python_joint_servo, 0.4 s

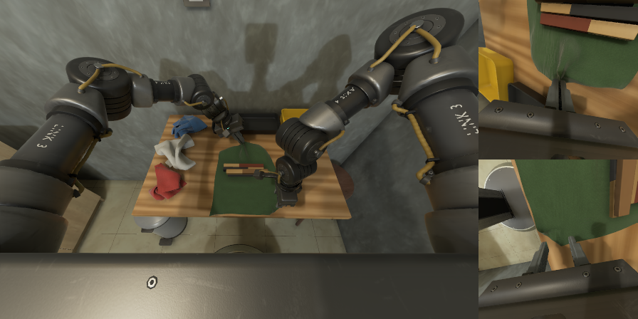R joints 103 11 -124 136 -58 -13 119, 338 -137 57, 0 0 -100, 100 -1 0, 40. L joints 91 10 -116 72 -37 21 -19, 606 -7 59, -1 -50 -86, 1 86 -50, 2. Torso joints 716. Base. Head 0 55. Camera 123 0 601, 57 0 -82, 0 -100 0
right.servo_j([1.795, 0.185, -2.173, 2.374, -1.012, -0.225, 2.068])
right.gripper.move(0.040)
left.servo_j([1.593, 0.168, -2.025, 1.256, -0.646, 0.367, -0.338])
left.gripper.move(0.002)
torso.move(0.716)
base.move(0.000, 0.000, 0.000)
head.move(0.001, 0.961)

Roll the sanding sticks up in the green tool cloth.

right.servo_j([1.798, 0.185, -2.196, 2.412, -1.001, -0.257, 2.093])
left.servo_j([1.668, 0.188, -2.010, 1.461, -0.705, 0.230, -0.229])
left.gripper.move(0.003)
torso.move(0.721)
